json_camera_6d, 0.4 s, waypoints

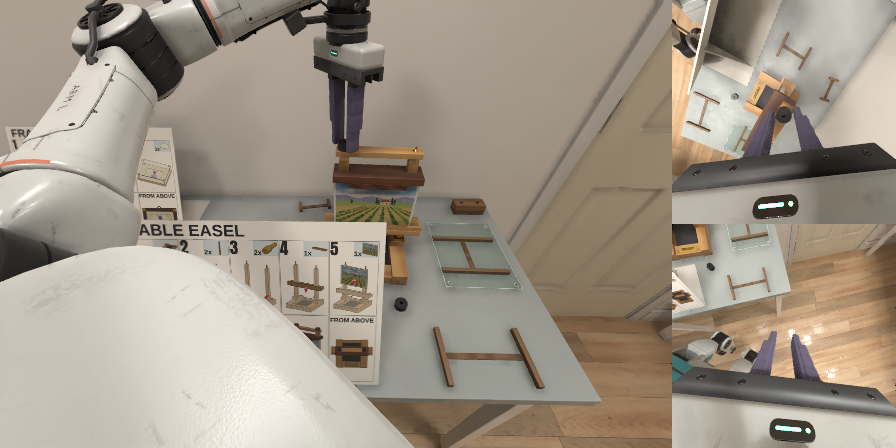R 363 210 116, 13 47 87, 92 27 -28, 28. L 18 -163 537, 1 73 68, -58 -55 60, 36. Base. Head 46 43. Camera 556, 0 -73 -68
{"right": {"position": [0.363, 0.210, 0.116], "rotation": [0.363, -0.843, 0.397, 0.922, 0.265, -0.281], "gripper": 0.028}, "left": {"position": [0.018, -0.163, 0.537], "rotation": [-0.816, 0.399, -0.419, -0.579, -0.553, 0.600], "gripper": 0.036}, "base": [0.000, 0.000, 0.000], "head": [0.798, 0.751]}

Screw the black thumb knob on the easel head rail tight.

{"right": {"position": [0.364, 0.210, 0.116], "rotation": [0.364, -0.843, 0.397, 0.922, 0.265, -0.281], "gripper": 0.028}, "left": {"position": [0.018, -0.162, 0.537], "rotation": [-0.280, 0.657, -0.700, -0.960, -0.185, 0.211], "gripper": 0.036}, "base": [0.000, 0.000, 0.000], "head": [0.795, 0.752]}
